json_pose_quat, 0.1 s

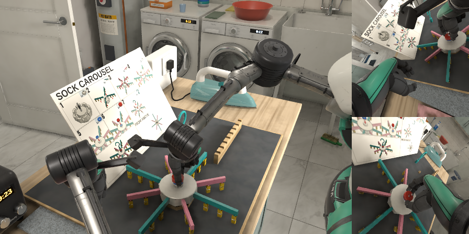R 480 -2 88, 0 0 -100, 41 -91 0, 23, tips 12 28 124, 24 67 125, 6 67 125, -10 43 56, -22 42 51. L 578 188 133, 0 0 -100, -61 79 0, 24, tips 15 -27 124, 23 -67 125, 6 -66 126, -10 -40 66, -22 -39 60. Base. Camera 201 556 648, 39 -76 -52, -89 -46 0
{"right": {"position": [0.480, -0.002, 0.088], "rotation": [0.001, 0.978, 0.209, 0.000], "gripper": 0.023, "thumb": [0.012, 0.028, 0.124], "index": [0.024, 0.067, 0.125], "middle": [0.006, 0.067, 0.125], "ring": [-0.010, 0.043, 0.056], "little": [-0.022, 0.042, 0.051]}, "left": {"position": [0.578, 0.188, 0.133], "rotation": [0.002, -0.322, 0.947, -0.002], "gripper": 0.024, "thumb": [0.015, -0.027, 0.124], "index": [0.023, -0.067, 0.125], "middle": [0.006, -0.066, 0.126], "ring": [-0.010, -0.040, 0.066], "little": [-0.022, -0.039, 0.060]}, "base": [0.000, 0.000, 0.000]}

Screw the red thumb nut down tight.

{"right": {"position": [0.481, -0.002, 0.089], "rotation": [0.001, 0.981, 0.195, 0.000], "gripper": 0.025, "thumb": [0.012, 0.027, 0.124], "index": [0.024, 0.068, 0.126], "middle": [0.006, 0.068, 0.125], "little": [-0.021, 0.041, 0.052]}, "left": {"position": [0.579, 0.188, 0.132], "thumb": [0.015, -0.028, 0.124], "middle": [0.006, -0.067, 0.126], "little": [-0.022, -0.039, 0.059]}}
